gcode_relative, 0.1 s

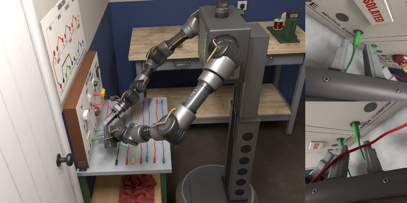R 662 56 89, 70 53 -49, -2 -66 -75, 27. L 681 178 87, 71 -49 -50, 4 -68 73, 27. Base. Camera 357 1449 1128, 2 -84 -54, -100 0 -5

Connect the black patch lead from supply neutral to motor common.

T1 G91 G1 X-21.1 Y4.5 Z5.4 A-1.5 B0.1 C-2.2 S26.6
T2 G91 G1 X-9.1 Y5.8 Z6.5 A1.7 B0.3 C2.6 S26.6
